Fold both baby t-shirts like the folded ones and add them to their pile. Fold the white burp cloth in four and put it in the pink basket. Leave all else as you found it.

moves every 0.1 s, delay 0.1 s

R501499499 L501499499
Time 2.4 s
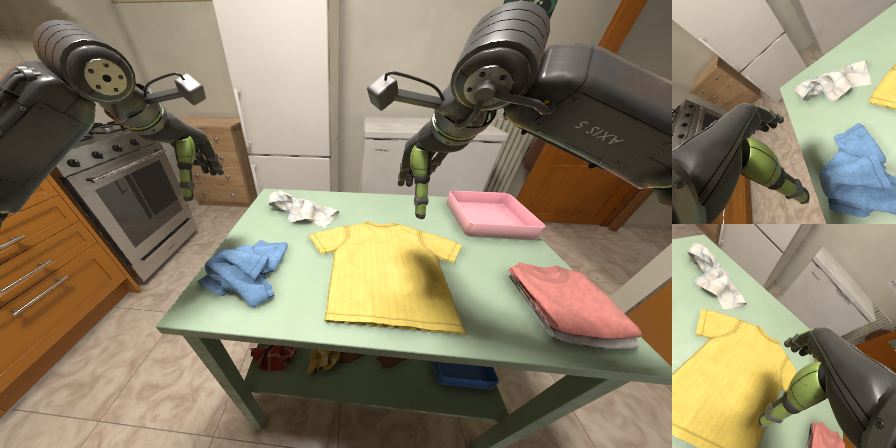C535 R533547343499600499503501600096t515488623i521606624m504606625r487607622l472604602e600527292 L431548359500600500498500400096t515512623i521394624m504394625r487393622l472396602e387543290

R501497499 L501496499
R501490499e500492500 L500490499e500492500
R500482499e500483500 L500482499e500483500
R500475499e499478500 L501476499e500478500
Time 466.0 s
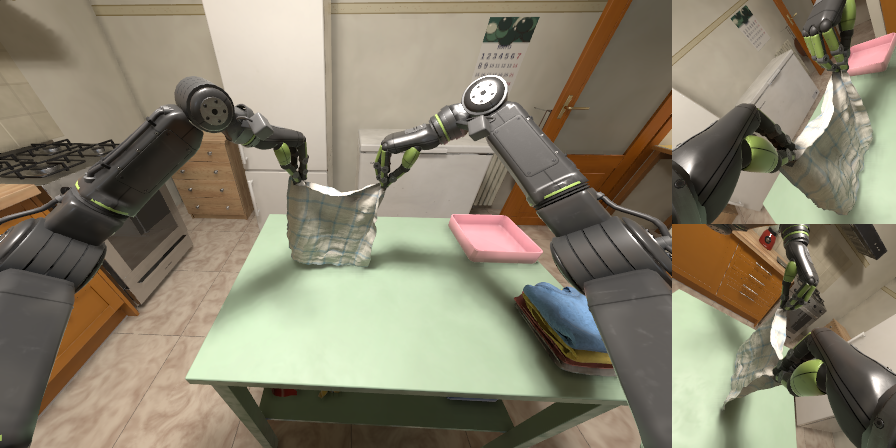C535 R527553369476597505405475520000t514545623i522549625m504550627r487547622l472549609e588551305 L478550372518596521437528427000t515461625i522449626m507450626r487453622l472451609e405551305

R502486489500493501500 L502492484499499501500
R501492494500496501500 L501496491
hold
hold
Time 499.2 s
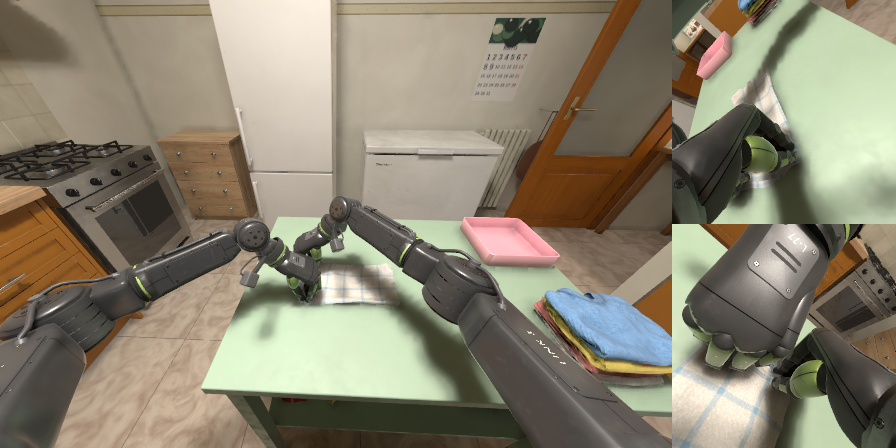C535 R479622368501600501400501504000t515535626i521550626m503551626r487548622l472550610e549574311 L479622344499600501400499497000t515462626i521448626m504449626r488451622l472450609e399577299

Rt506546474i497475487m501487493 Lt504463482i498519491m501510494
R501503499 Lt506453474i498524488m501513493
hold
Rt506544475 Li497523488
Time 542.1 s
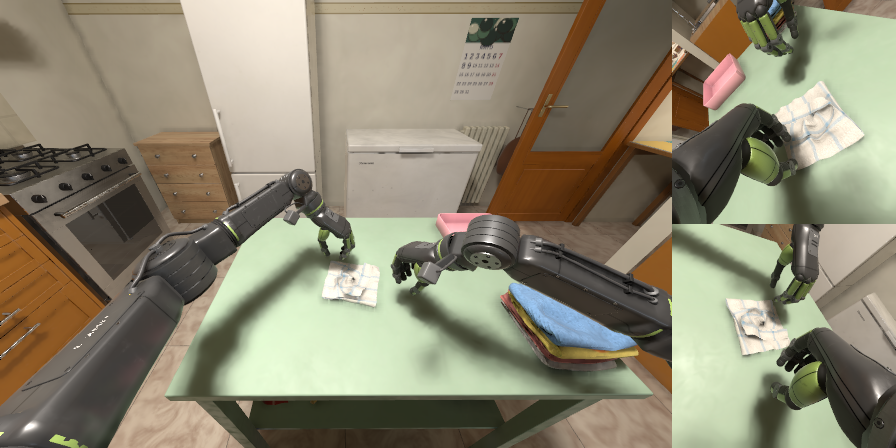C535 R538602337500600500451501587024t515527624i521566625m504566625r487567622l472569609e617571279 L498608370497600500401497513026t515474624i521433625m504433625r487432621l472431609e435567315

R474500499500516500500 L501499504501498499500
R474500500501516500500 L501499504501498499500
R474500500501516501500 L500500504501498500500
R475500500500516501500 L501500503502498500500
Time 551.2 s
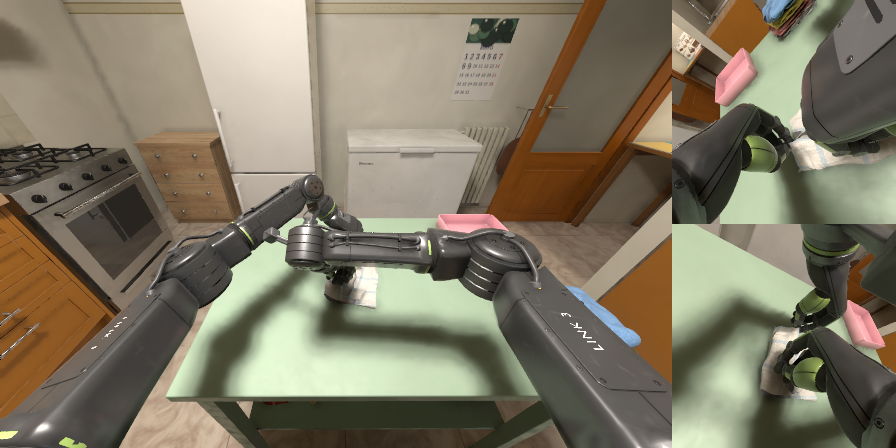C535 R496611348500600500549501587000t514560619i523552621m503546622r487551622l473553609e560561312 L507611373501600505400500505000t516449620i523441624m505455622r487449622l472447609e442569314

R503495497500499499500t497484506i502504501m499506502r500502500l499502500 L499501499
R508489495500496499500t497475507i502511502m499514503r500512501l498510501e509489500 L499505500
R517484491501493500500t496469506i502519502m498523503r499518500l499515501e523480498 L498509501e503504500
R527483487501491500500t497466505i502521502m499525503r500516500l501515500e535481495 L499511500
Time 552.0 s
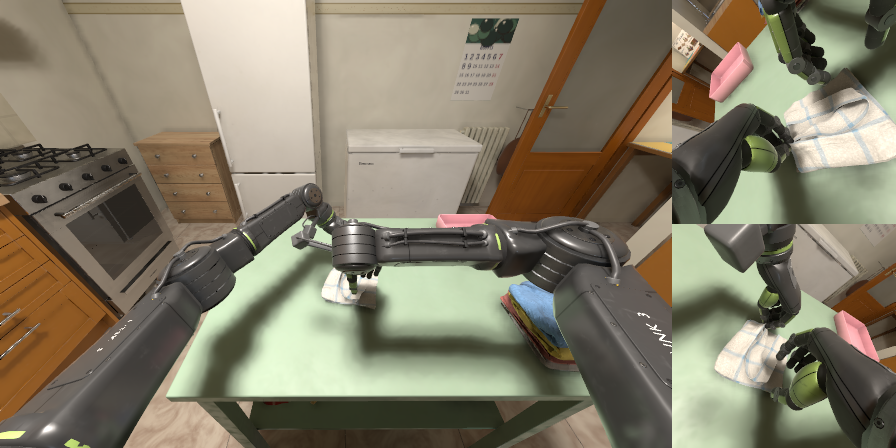C535 R513604341500600501532499595039t511520625i526574624m503573625r488572621l472573609e579553309 L506617375501600504400500505000t516449620i523441624m505455622r487449622l472447609e442571314

R541497487499491499500t502500500i497499501 L499504499
R541495489500492500500i497499500m501500500 L499500500
R542499489500492500500 L498503499
R542498490500493500500t501500500 L499500499
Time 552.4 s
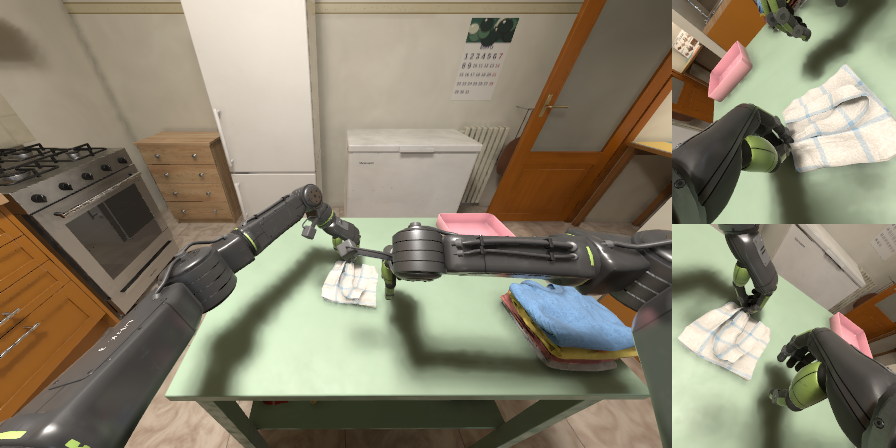C535 R531602336500600500519500598039t513520625i523574625m503574625r488574621l472576609e600551298 L506618375501600505400500505000t516449620i523441624m505455622r487449622l472447609e443572314

R537498492500494499500t501500499 L500500499
R528499494500495499500
R516499496t501500499i499500500
R506499498500499500500t501500500
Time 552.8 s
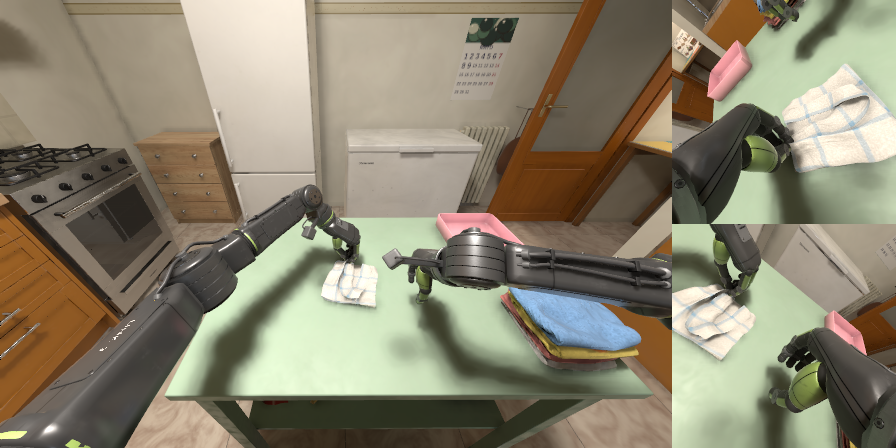C535 R545601333500600501511499599039t514520624i522573625m504574625r488574621l472576609e615552284 L506618375500600505400500505000t516449620i523441624m505455622r487449622l472447609e443572314

hold
hold
hold
hold
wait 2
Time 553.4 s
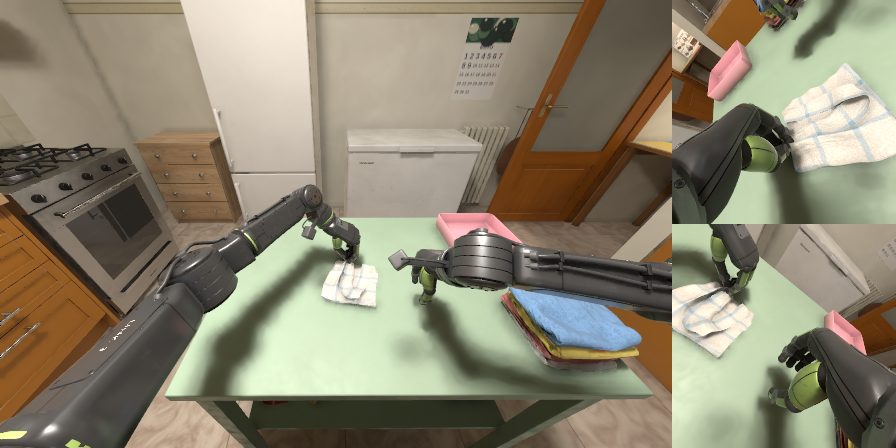C535 R546601333500600500510500599039t515520624i521573625m504574625r488574621l472576609e617553282 L506618375501600505400500505000t516449620i523441624m505455622r487449622l472447609e443572314

hold
L498499499t503479486i497515494m500502498r500498501l499498501
Lt501500498i497501499m499488502r500487501l499489502
Lt499527504i498485501m500472503r500475501l499477501
Lt499535505i498480501m499468503r501480500l501475500
Lt499540505i499481501r501489499l501483499
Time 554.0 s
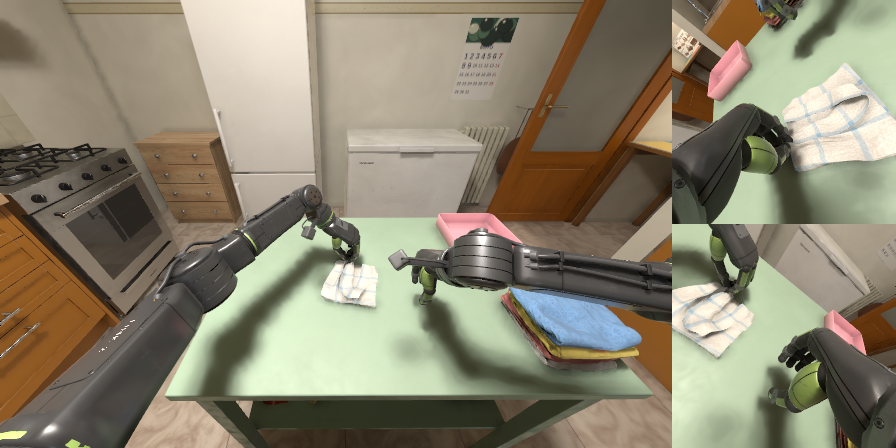C535 R546601333500600500510500599039t515520624i521573625m504574625r488574621l472576609e617553282 L506618375501600505400500505000t516451619i522437625m505447622r487437623l471436611e443572314

Lt500520501i500491500m499489500r500492499l501492499
L499494499t500507500
L499487498t500499500
R499499499 L499480497499500500500
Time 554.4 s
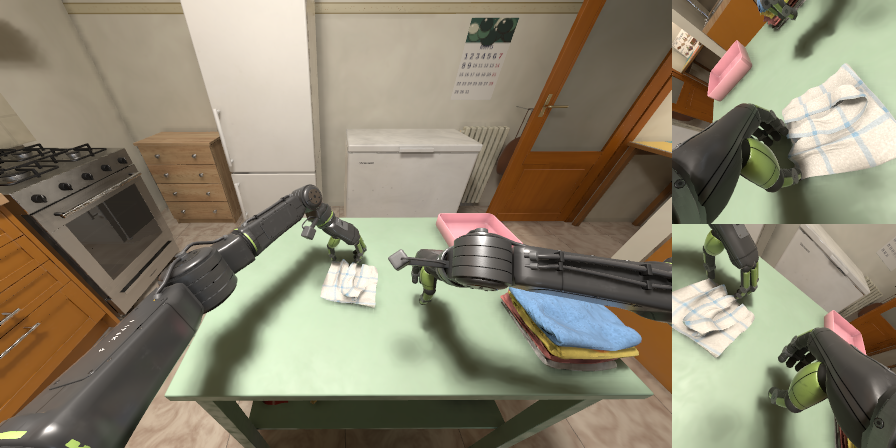C535 R546601333500600500510500599039t515520624i521573625m504574625r488574621l472576609e617553282 L506618375501600505400500505051t515487624i521420625m504421625r488422622l472419610e443572314

L498476495499501501500t500499500
L496477491498502501500
L494479486498502501500
L493484481498502501500
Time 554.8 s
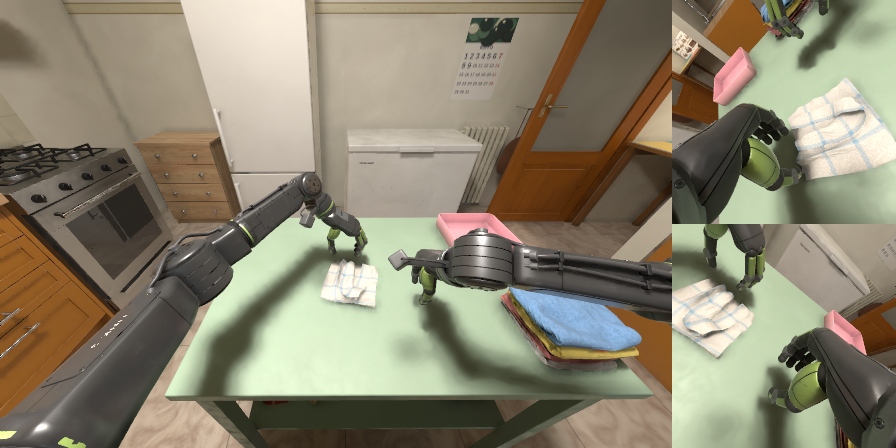C535 R546602333500600500510500599039t515520624i521573625m504574625r488574621l472576609e617553282 L505609373500600503400499507050t515486625i521420625m504421625r487420622l472418610e441568315

L492488478498503501500
L491493476
L491495475
L491497475e475505494
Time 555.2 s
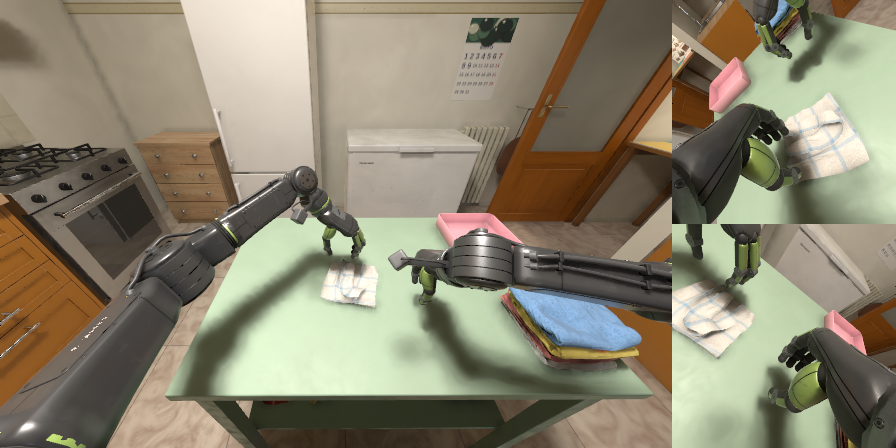C535 R546602333500600500510500599039t515520624i521573625m504574625r488574621l472576609e617553282 L502604365498600501401498510050t515486625i521420625m504421625r487420622l472418610e433568314

L490497475e476503494
L490498475e477504493
L490499476
L492499481
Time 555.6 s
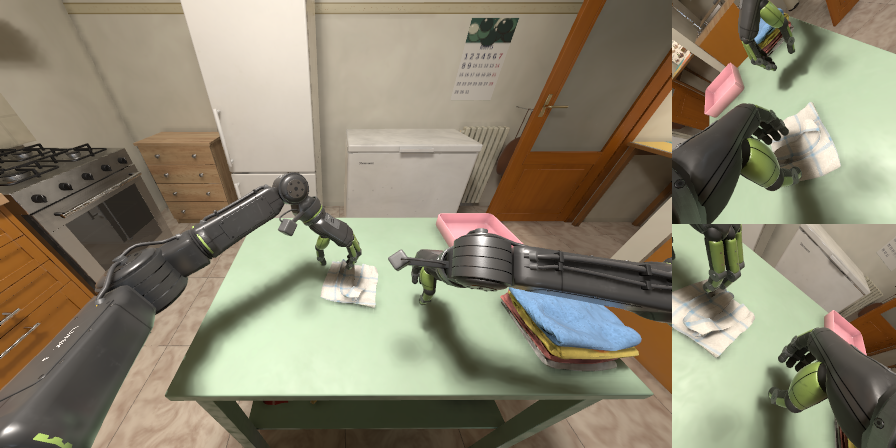C535 R546602333500600500510500599039t515520624i521573625m504574625r488574621l472576609e617553282 L498603354498600501400498510050t515486625i521420625m504421625r487420622l472418610e422570311

L494499486
L497499492
hold
hold
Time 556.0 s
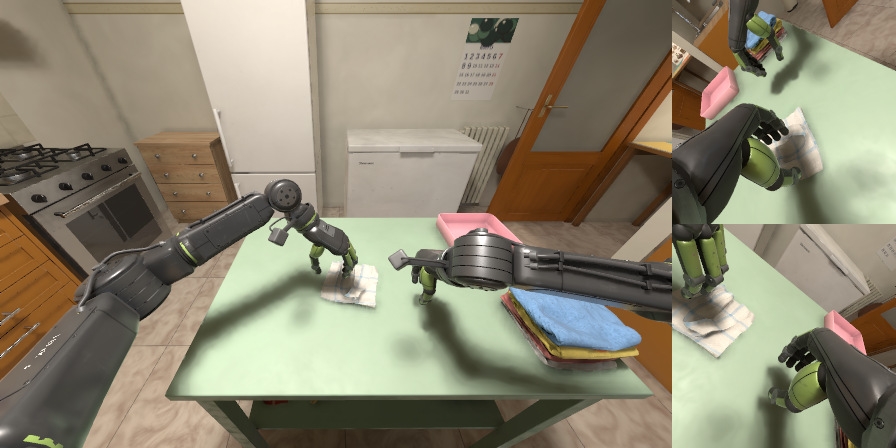C535 R546601333500600500510500599039t515520624i521573625m504574625r488574621l472576609e617553282 L496603348498600501401498510050t515486625i521420625m504421625r487420622l472418610e416572309

hold
hold
L501499498500496500500t500495500i500505500m500505500r500505500l500509500
L502499497500492500500
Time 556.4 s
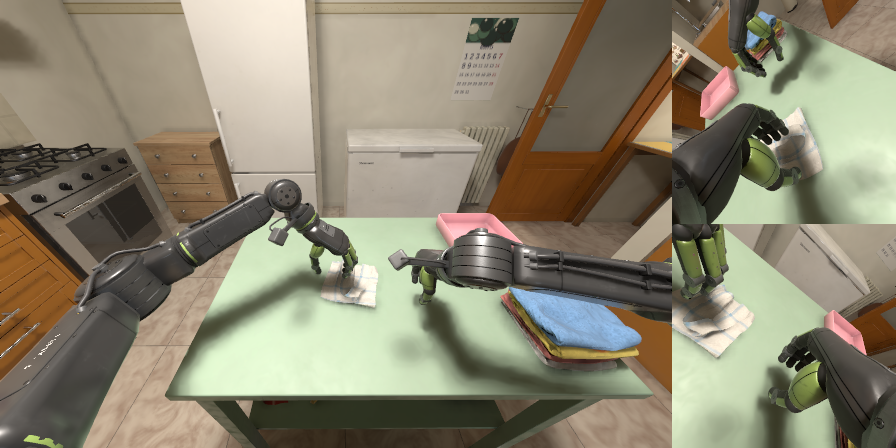C535 R546602333500600500510500599039t515520624i521573625m504574625r488574621l472576609e617553282 L496603348498600500400498509050t515486625i521421625m504421625r487420622l472419610e416572309

L504500497500488499500t500495500i500505500r500505500l500503499
L505501496500485499500t500496500i500505500m500505500r500505500l500502499
L505502496500484500500t500496500i500504500r500504500
L506503496500484500500t500495499i500502500m500501500
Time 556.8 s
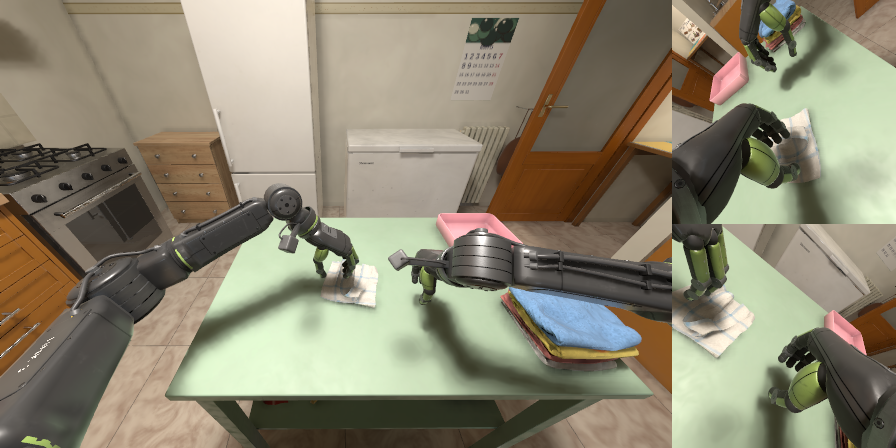C535 R546602333500600500510500599039t515520624i521573625m504574625r488574621l472576609e617553282 L498603347499600500400499490037t515480625i521427625m504427625r487427622l472426609e414572308

L506503496501483499500t501482496i499508499m500504499
L506504496501483499500t500493499i500503500m500502500
L505505496500483499500t501486496i500508498m500505499e497499499
L505506496500484499500t499509502i500497501m500499501
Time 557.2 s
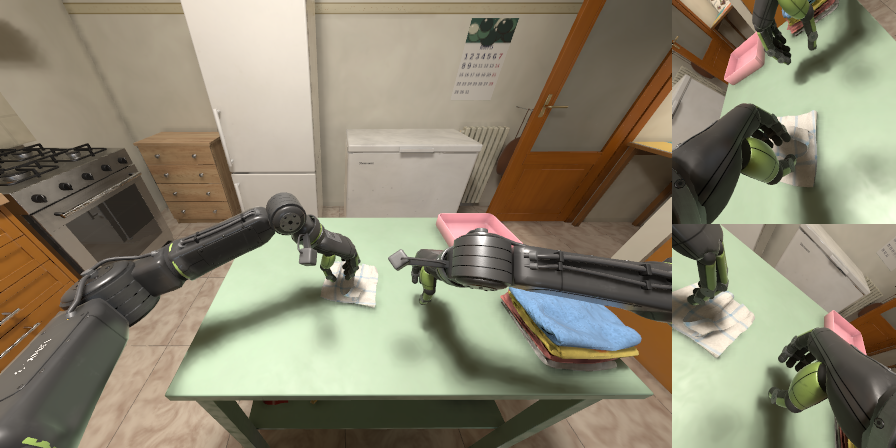C535 R546602333500600500510500599039t515520624i521573625m504574625r488574621l472576609e617553282 L501605346500600500406500466021t516468623i521433625m504431625r487429622l472427609e413573307

L505507496500484500500i500496501
L506508496500483500500
L506512496500484500500
L506516497500486499500
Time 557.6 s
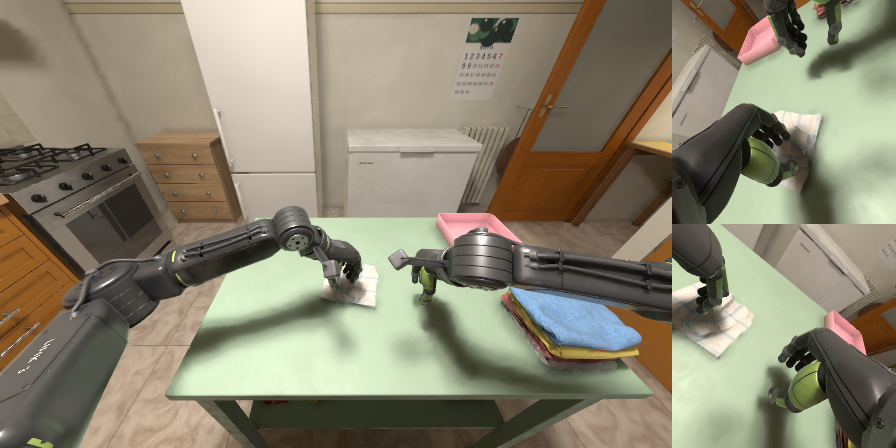C535 R546601333500600500510500599039t515520624i521573625m504574625r488574621l472576609e617553282 L504609345500600500417500444031t515476624i521430626m504430625r487429622l472427609e413574307

L504520497500489500500
L501520498500493500500
L500517499
L499512499
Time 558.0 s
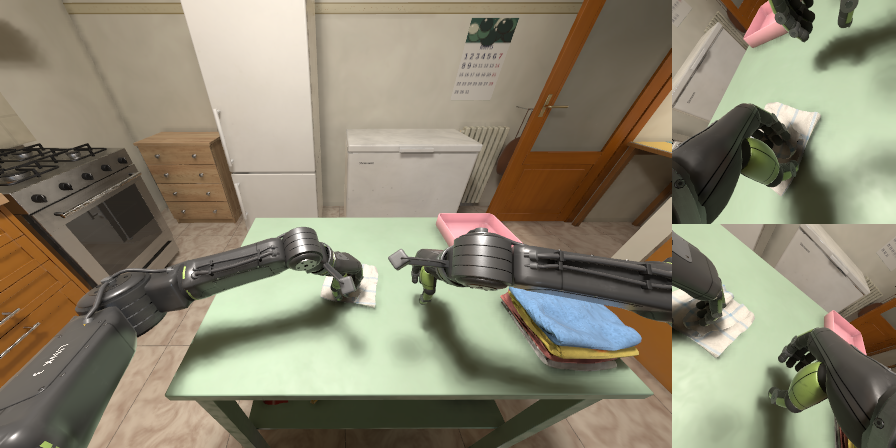C535 R546601333500600500510500599039t515520624i521573625m504574625r488574621l472576609e617553282 L505618344500600499426500433031t515476624i521430626m504430625r487429622l472427609e414578307

L499506499
L499501499
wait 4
L499499500
hold
hold
hold
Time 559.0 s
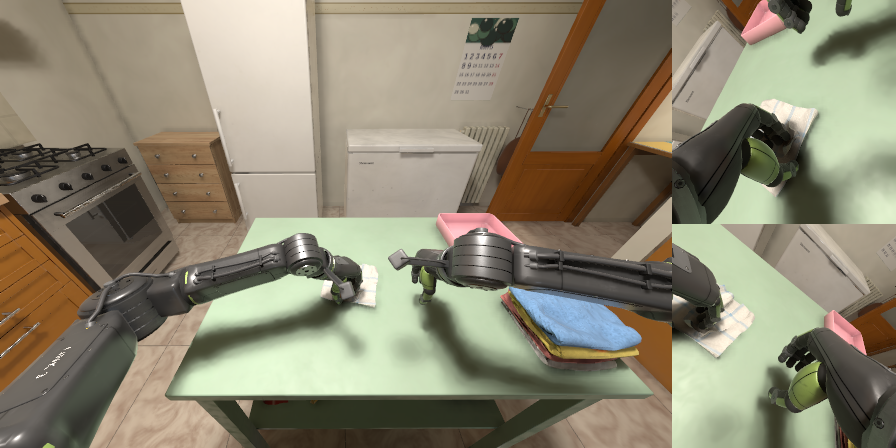C535 R546601333500600500510500599039t515520624i521573625m504574625r488574621l472576609e617553282 L505620344500600499426500433031t515476624i521430626m504430625r487429622l472427609e414580306

Lt500495500i500506500m500505500r500506500l501506500
hold
Lt500495500i500506500m500506500r500506500
Lt500495500i500506500m500506500r500506500l500505500
Lt500496500i500506500m500505500r500506500
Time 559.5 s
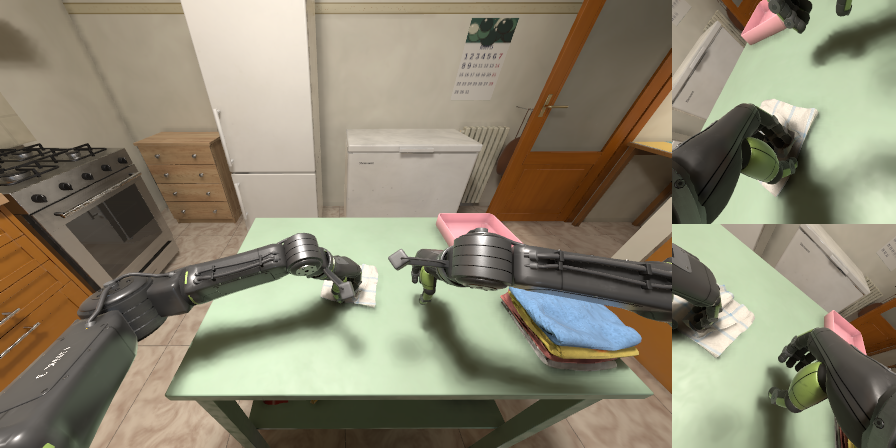C535 R546601333500600500510500599039t515520624i521573625m504574625r488574621l472576609e617553282 L505620344500600499426500433020t515471624i521436626m504435626r487435622l473433609e414580306

Lt500496500i500506500m500506500r500506500l500504500
Lt500496500i500506500m500506500r500506500l500504500
Lt500496500i500506500m500506500r500506500l500504500
Lt500496500i500507500m500506500r500506500l500504500
